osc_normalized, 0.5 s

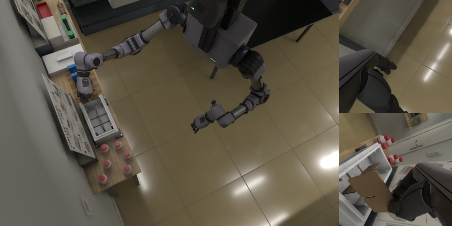R 634 -381 1053, 48 -13 -87, 37 93 6, 0, tips 15 39 124, 21 52 126, 5 53 125, -12 42 56, -28 39 52. L 241 204 872, -22 25 -94, -67 66 33, 96, tips 15 12 123, 26 -105 124, 5 -106 125, -16 -106 122, -40 -102 103. Base. Camera 855 296 2369, -33 -18 -93, -63 77 7

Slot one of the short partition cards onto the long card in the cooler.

[0.248, 0.571, -0.003, 0.000, 0.000, 0.000, 1.00, 0.000, 0.000, 0.000, 0.000, 0.000, 0.000, 0.000, 0.000, 0.000, 0.000, 0.000, 0.000, 0.000, 0.000, 0.000, 0.000, 0.000, 0.000, 0.000, 0.000, 0.000, -1.00, 0.000, 0.000, 0.000, 0.000, 0.000, 0.000, 0.000, 0.000, 0.000, 0.000, 0.000, 0.000, 0.000, 0.000, 0.000, 0.000, 0.000, 0.000]
